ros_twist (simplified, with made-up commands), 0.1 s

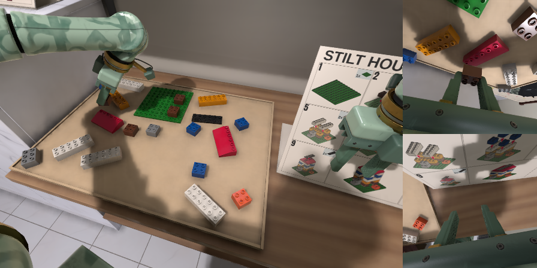R 497 -126 131, 0 -1 -100, 23 -97 0, 43. L 475 498 93, -28 51 -82, -88 -47 1, 30. Base. Head 27 48. Camera 195 36 440, 60 30 -74, 45 -89 0

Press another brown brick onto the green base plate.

right_twist: {linear: {x: 0.000, y: 0.000, z: 0.000}, angular: {x: 0.00, y: 0.00, z: 0.00}}
right_gripper: {position: 0.043}
left_twist: {linear: {x: 0.218, y: -0.137, z: -0.033}, angular: {x: 0.01, y: 0.05, z: -0.36}}
left_gripper: {position: 0.000}
cmd_vel: {linear: {x: 0.000, y: 0.000}, angular: {z: 0.00}}
head: {pan: 0.00, tilt: 0.00}
